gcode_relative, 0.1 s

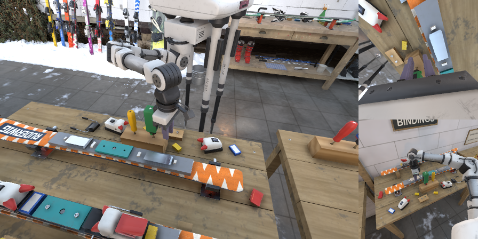R 685 272 162, 0 0 -100, 98 18 0, 24. Base. Camera 1003 531 604, -61 -41 -67, -58 82 3

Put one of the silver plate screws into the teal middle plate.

G91 G1 X-23.8 Y-9.6 Z-2.0 A-0.4 B-0.1 C-1.6 S24.2
